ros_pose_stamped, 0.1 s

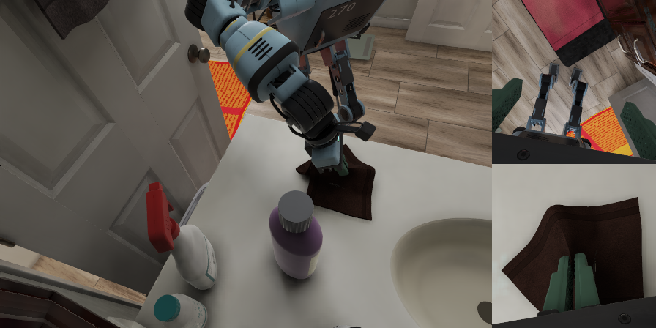R 604 -355 53, 24 35 -91, 83 -55 1, 5. L 401 0 265, 0 0 -100, 0 -100 0, 110. Camera 870 -619 620, -55 10 -83, 37 92 -13
right_pose: {position: {x: 0.6045, y: -0.3547, z: 0.0531}, orientation: {x: -0.860, y: -0.462, z: -0.192, w: 0.099}}
right_gripper: {position: 0.0049}
left_pose: {position: {x: 0.4007, y: -0.0004, z: 0.2652}, orientation: {x: -1.000, y: 0.000, z: 0.000, w: 0.000}}
left_gripper: {position: 0.1100}

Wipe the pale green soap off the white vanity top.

right_pose: {position: {x: 0.6208, y: -0.3282, z: 0.0481}, orientation: {x: -0.860, y: -0.462, z: -0.194, w: 0.099}}
right_gripper: {position: 0.0060}
left_pose: {position: {x: 0.4006, y: -0.0009, z: 0.2652}, orientation: {x: -1.000, y: 0.000, z: 0.000, w: 0.000}}
